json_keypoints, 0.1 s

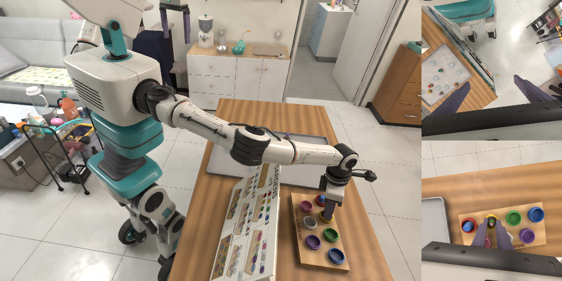R 285 -771 62, 3 -13 -99, -97 -24 0, 23. L 432 89 468, 0 0 -100, 0 100 0, 128. Base. Camera -345 -760 781, 60 50 -63, 64 -77 0
{"right": {"points": [281.3, -755.1, 180.7, 305.9, -765.8, 61.7, 264.1, -776.0, 61.8]}, "left": {"points": [431.6, 88.7, 587.7, 431.5, 162.7, 467.7, 431.6, 14.7, 467.8]}, "base": [0.0, 0.0, 0.000]}

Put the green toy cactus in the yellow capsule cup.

{"right": {"points": [281.2, -755.1, 180.6, 308.7, -765.1, 61.7, 261.0, -776.7, 61.8]}, "base": [0.0, 0.0, -0.001]}
